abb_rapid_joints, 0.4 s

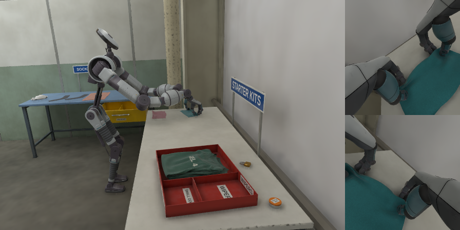R joints 66 16 -43 67 31 -61 15, 908 -66 824, 0 0 -100, 96 29 0, 22, tips 21 37 153, 30 79 155, 6 79 155. L joints 58 20 -39 81 18 -70 33, 856 111 826, 1 0 -100, -100 2 -1, 24, tips 21 -36 153, 30 -80 154, 6 -80 154. Torso joints 509. Base. Camera 641 -2422 1539, 1 96 -29, 100 -2 -4
T_ROB_R: MoveAbsJ [66.1,15.8,-42.9,66.6,30.8,-60.8,15.0], vmax, fine, tool0;
T_ROB_R: g_MoveTo 21.8;
T_ROB_R: Set_thumb [21.4,36.8,153.3];
T_ROB_R: Set_index [30.1,78.8,154.9];
T_ROB_R: Set_middle [5.8,79.1,154.5];
T_ROB_L: MoveAbsJ [58.2,19.9,-38.9,81.1,18.2,-70.0,33.3], vmax, fine, tool0;
T_ROB_L: g_MoveTo 23.9;
T_ROB_L: Set_thumb [21.1,-36.0,152.9];
T_ROB_L: Set_index [30.1,-80.3,154.1];
T_ROB_L: Set_middle [5.8,-80.3,154.0];
Set_torso [509.0];
Set_base [0.0,0.0,0.0];

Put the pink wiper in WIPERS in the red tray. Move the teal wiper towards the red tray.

T_ROB_R: MoveAbsJ [66.7,15.2,-42.9,65.2,30.8,-60.3,14.6], vmax, fine, tool0;
T_ROB_R: g_MoveTo 34.0;
T_ROB_R: Set_thumb [21.3,32.7,153.3];
T_ROB_R: Set_index [29.6,83.5,154.9];
T_ROB_R: Set_middle [5.8,83.3,154.5];
T_ROB_L: MoveAbsJ [58.3,19.8,-38.9,80.7,18.1,-69.8,33.2], vmax, fine, tool0;
T_ROB_L: g_MoveTo 33.9;
T_ROB_L: Set_thumb [21.0,-31.1,152.9];
T_ROB_L: Set_index [30.1,-84.6,154.1];
T_ROB_L: Set_middle [5.8,-84.6,154.0];
